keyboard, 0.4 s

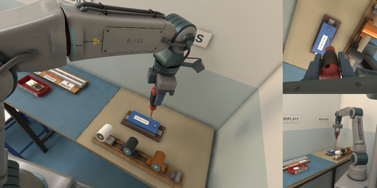R 98 379 341, 0 100 1, 6 1 -100, 33. Camera 1433, 9 73 68, 99 -12 0

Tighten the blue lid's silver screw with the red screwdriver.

> d11 f7 w3 q5 x9
